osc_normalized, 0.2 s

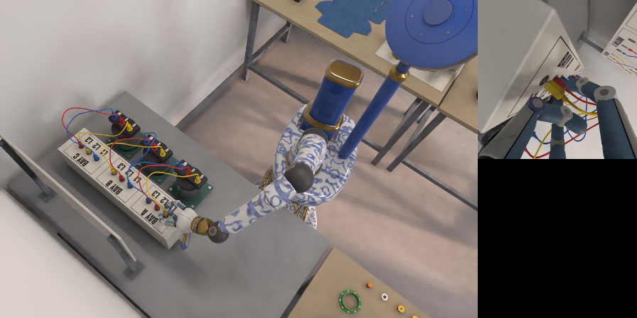R 549 -395 170, -6 -88 -48, -1 -48 88, 34, tips 0 29 102, 20 11 147, -20 12 147. Base. Camera 919 -49 1488, -47 -13 -87, -41 91 8

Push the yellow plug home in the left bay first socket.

[-0.005, 0.001, 0.014, 0.108, -0.015, 0.057, 0.54, 0.000, 0.000, 0.000, 0.000, 0.000, 0.000, 0.000, 0.000, 0.000, 0.000, 0.000, 0.000]
